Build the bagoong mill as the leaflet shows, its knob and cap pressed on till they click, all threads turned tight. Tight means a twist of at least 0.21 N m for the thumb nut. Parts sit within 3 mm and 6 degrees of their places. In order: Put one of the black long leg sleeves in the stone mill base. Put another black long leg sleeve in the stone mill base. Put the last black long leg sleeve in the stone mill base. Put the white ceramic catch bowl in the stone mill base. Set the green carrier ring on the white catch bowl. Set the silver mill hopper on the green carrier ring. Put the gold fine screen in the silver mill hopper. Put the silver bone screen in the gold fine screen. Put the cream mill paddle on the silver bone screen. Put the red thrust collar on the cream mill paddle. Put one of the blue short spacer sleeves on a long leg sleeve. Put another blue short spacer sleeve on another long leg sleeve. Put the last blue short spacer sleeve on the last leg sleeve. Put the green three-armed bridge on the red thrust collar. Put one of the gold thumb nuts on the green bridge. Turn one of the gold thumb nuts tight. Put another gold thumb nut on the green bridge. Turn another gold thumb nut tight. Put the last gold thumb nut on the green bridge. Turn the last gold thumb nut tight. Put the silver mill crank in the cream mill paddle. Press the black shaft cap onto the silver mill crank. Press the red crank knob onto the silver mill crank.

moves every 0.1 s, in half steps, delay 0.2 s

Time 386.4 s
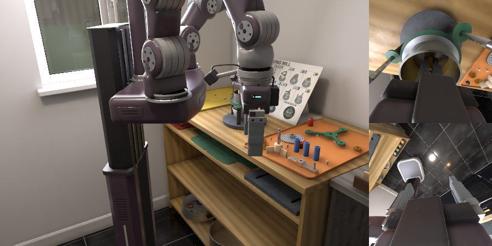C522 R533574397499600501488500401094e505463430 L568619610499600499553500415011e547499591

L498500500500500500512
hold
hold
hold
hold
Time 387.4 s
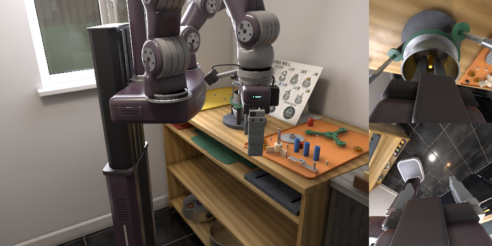C522 R533574397499600500488500401094e505463430 L568614611499600499553500415023e546494589

L519406472500502500500
L536428447500502500518
L551476430
L557520421498502500500
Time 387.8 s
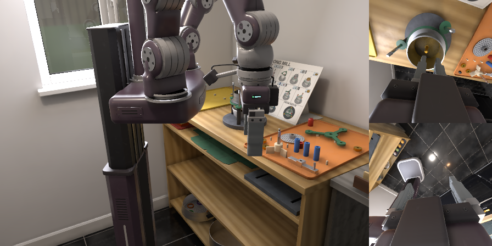C522 R533574397499600500488500401094e505463430 L572595604499600500552500415040e542481580

L559546420
L559558420
L557560421500502498500
L555560421
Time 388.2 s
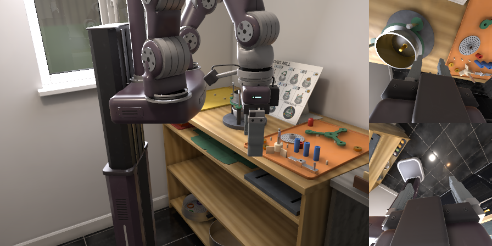C522 R533574397499600500488500401094e505463430 L585603587498600500552501414041e553487571

L553558421500502498500
L553560421
L555560421498502498500
L553558423
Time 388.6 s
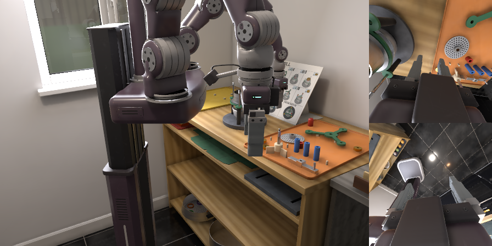C522 R533574396499600500488500401094e505463430 L597616570498600501550501414041e564499561

L546550435
L537542445500502498500
L527528462
L515518476
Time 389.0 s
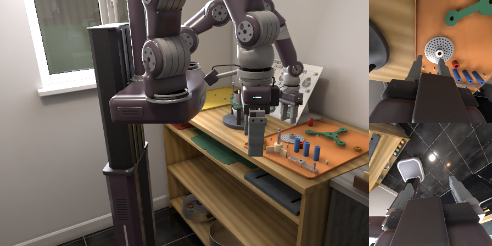C522 R533574396499600501488500401094e505463430 L608628556498600500549501413041e571512552

L506508489
hold
hold
hold
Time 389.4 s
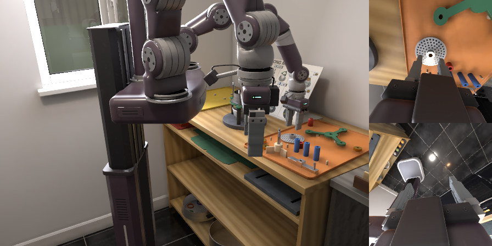C522 R533574396499600501488500401094e505463430 L610630552499600500549501413041e572515549

hold
L498516500500500498500
L498534500
L496544501
L498542500
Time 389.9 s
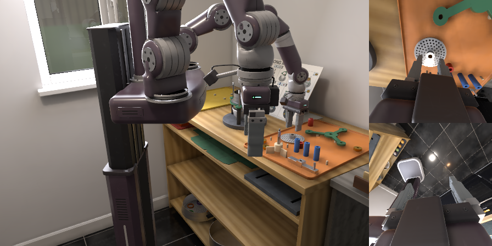C522 R533574396499600501488501401094e505463430 L610634552499600500549500413041e573518550

L498530500
L498518500
L498508500
hold
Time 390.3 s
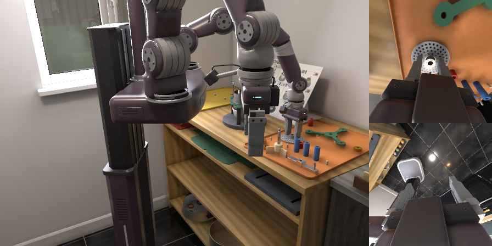C522 R533574396499600501488500401094e505463430 L610641552499600500549500413041e574525550

hold
L498498500498502500460
hold
L498498500500500500500
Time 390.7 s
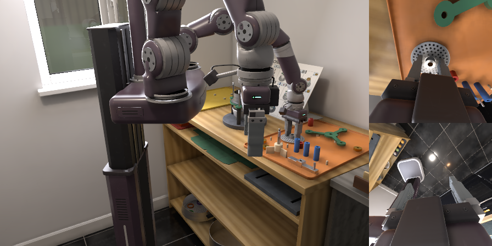C522 R533574396499600501488501401094e505463430 L610642552499600499548500413025e574525550

hold
hold
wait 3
L498474500
L498448502
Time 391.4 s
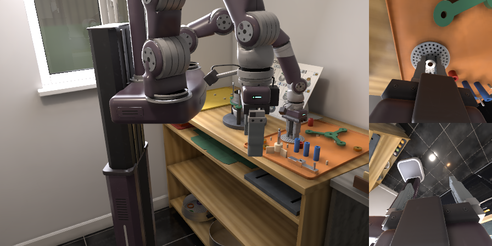C522 R533574396499600501488500401094e505463430 L610642552499600499549500413025e574525550

L494422509
L486406519
Re502502500 L476406540500498500500e479414525
L464418561
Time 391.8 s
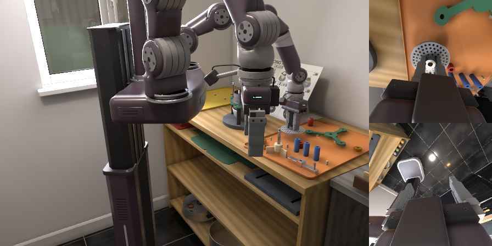C522 R533574396499600501488501401094e505463430 L608624555500600499549499413025e570511551

L456428573
L451436578500498502500
L450438580
L450438580
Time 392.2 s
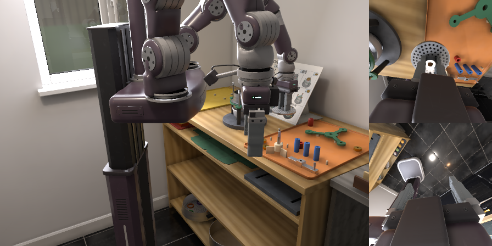C522 R533574396499600501488501401094e505463430 L600610569500600499550499413025e563495560

L450438580500498502500
L450438580
L450438580502498502500
L450438580
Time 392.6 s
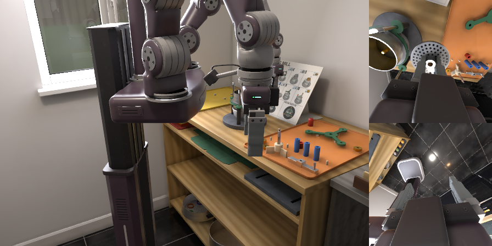C522 R533574396499600501488501401094e505463430 L589597586500600499551499414025e552484570

L448440581500498502500
L448448581500498502500
L451484578
L457524568502498502500
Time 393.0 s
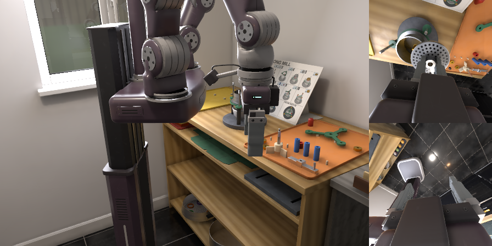C522 R533574396499600501488501401094e505463430 L577584606499600499552499414025e541476577

L473552545
L488562519
L495550505
L498530500
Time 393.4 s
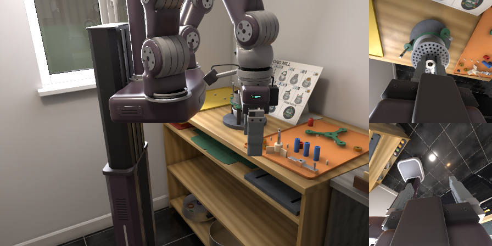C522 R533574397499600501488500401094e505463430 L572594614498600499553500415025e541482585

L498512498
hold
hold
hold
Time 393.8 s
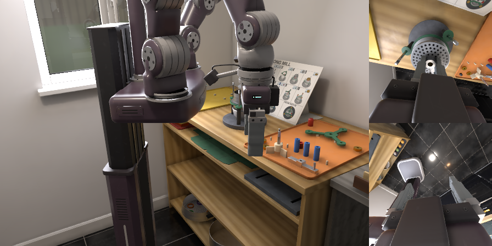C522 R533574397499600501488500401094e505463430 L572598614498600500553500415025e543485586

hold
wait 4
Re493508508 L487504488
L477512480498498500500
L478514482
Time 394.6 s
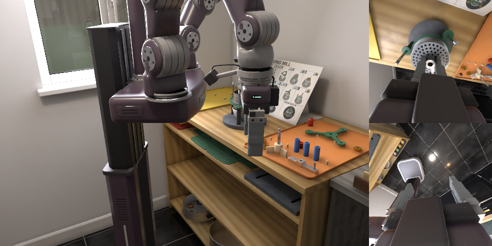C522 R533574397499600500488500401094e504464431 L570600612499600499553500415025e542485586

L485514487500500502500
L492520491
L498522498500500500500
L498524500
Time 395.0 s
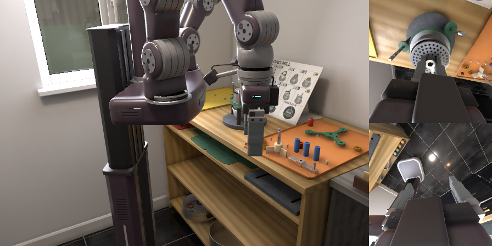C522 R533574396499600501488500401094e504464431 L568603610498600499553500415026e542487586

L498526498
L498526498
hold
hold
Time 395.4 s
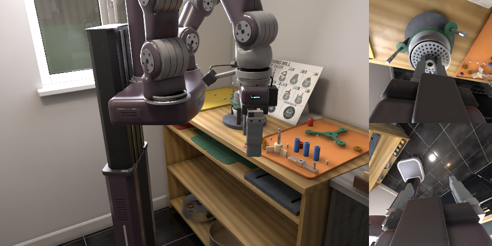C522 R532574396500600501488501401094e504464431 L568604610500600497553497415026e543488587

hold
L500514498
L500504498
L500504500
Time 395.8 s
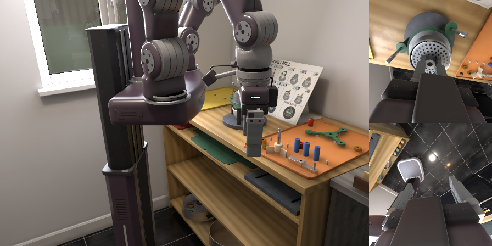C522 R533574396500600501488501401094e504464431 L568604610499600498554498416026e543488587

L500506502
L497506503
L494504501
L495500497
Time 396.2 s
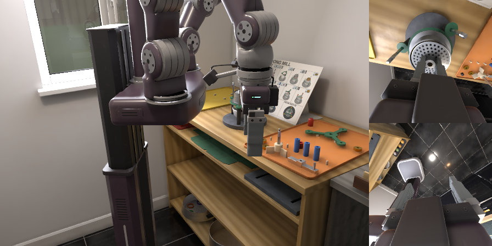C522 R533574396499600501488500401094e504464431 L568605610498600499553500415025e543488587

L495496495
L497496495
L501498494
L503498495
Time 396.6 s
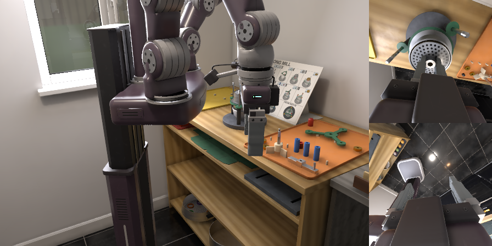C522 R533574397499600500488500401094e504464431 L568605610498600499553501415025e543488586

L502498500
L500500502
L496502501
hold
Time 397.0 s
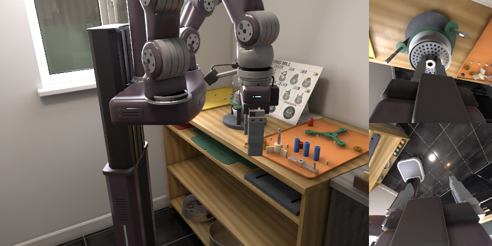C522 R533574397499600500488500401094e504464431 L568605610498600499553500415025e543488586

hold
hold
L498506500
L498512500
L498508500
